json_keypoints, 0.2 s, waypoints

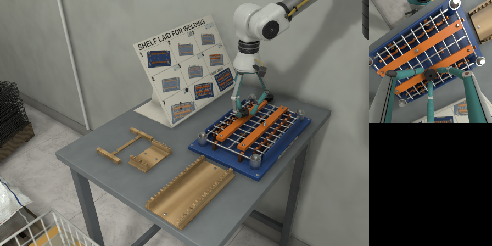R 113 -581 78, 0 0 -100, 91 -43 0, 39, tips 0 -26 200, 22 13 199, -23 12 199. Base. Camera 522 266 640, -20 -81 -55, -96 26 -3
{"arm": {"points": [113.2, -581.5, 198.2, 86.6, -568.5, 78.2, 140.3, -593.7, 78.2], "thumb": [0.0, -26.4, 199.8], "index": [22.5, 13.0, 199.0], "middle": [-22.6, 12.5, 199.5]}, "base": [0.0, 0.0, 0.000]}

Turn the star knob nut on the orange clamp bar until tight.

{"arm": {"points": [113.2, -581.3, 198.0, 84.8, -585.9, 77.8, 142.4, -575.9, 78.1], "thumb": [0.0, -25.8, 199.3], "index": [22.0, 12.6, 199.0], "middle": [-22.3, 12.4, 199.4]}, "base": [0.1, 0.4, 0.000]}
